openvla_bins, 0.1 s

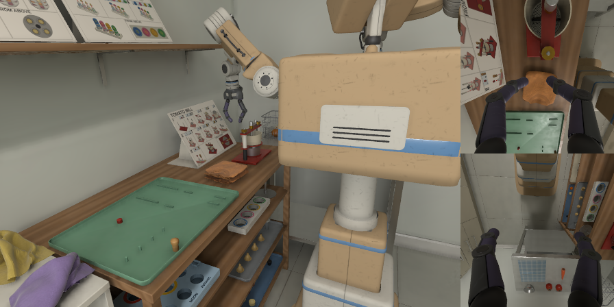R 490 -183 1029, 5 94 32, -88 -11 46, 126, tips 0 -74 146, 0 74 147. L 24 -159 1344, 9 91 41, 90 10 -42, 30, tips 0 24 146, 0 -23 146. Base. Camera 518, -5 -94 -33

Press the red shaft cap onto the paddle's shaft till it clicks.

128 128 128 128 128 128 255 128 128 128 128 128 128 118 136 123 126 108 122 61 128 128 128 128 128 128 128 128 128
